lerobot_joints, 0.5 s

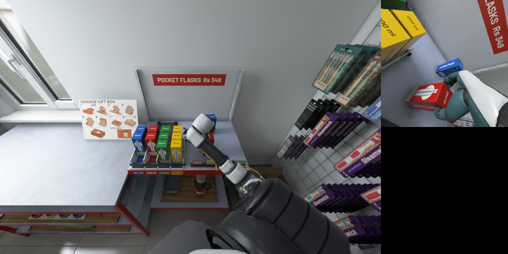R joints 7 36 112 -2 -100 33, 397 -482 142, -21 -27 -94, 78 -63 0, 51, tips 15 12 124, 23 78 125, 7 78 125, -10 41 62, -21 40 56. Torso joints 422. Base. Head -40 40. Camera 58 -60 674, 58 -49 -65, -64 -77 0
{"j1.pos": 6.8, "j2.pos": 35.5, "j3.pos": 112.5, "j4.pos": -1.9, "j5.pos": -100.2, "j6.pos": 33.3, "grip.pos": 53, "thumb_x.pos": 15.0, "thumb_y.pos": 12.1, "thumb_z.pos": 124.2, "index_x.pos": 23.4, "index_y.pos": 78.4, "index_z.pos": 125.1, "middle_x.pos": 6.6, "middle_y.pos": 78.5, "middle_z.pos": 125.1, "ring_x.pos": -9.6, "ring_y.pos": 40.7, "ring_z.pos": 62.2, "little_x.pos": -20.8, "little_y.pos": 39.6, "little_z.pos": 55.7, "t1.pos": 422.3, "forward.pos": 0.0, "left.pos": 0.0, "turn_left.pos": 0.0, "pan.pos": -40.0, "tilt.pos": 40.2}

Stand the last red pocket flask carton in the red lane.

{"j1.pos": 14.5, "j2.pos": 42.7, "j3.pos": 119.1, "j4.pos": 7.2, "j5.pos": -111.7, "j6.pos": 31.2, "grip.pos": 38, "thumb_x.pos": 16.0, "thumb_y.pos": 23.7, "thumb_z.pos": 123.3, "index_x.pos": 23.4, "index_y.pos": 71.5, "index_z.pos": 125.1, "middle_x.pos": 6.6, "middle_y.pos": 71.4, "middle_z.pos": 124.0, "ring_x.pos": -9.6, "ring_y.pos": 41.1, "ring_z.pos": 58.0, "little_x.pos": -20.9, "little_y.pos": 40.2, "little_z.pos": 52.8, "t1.pos": 422.4, "forward.pos": 0.1, "left.pos": 0.0, "turn_left.pos": 0.0, "pan.pos": -39.8, "tilt.pos": 40.1}
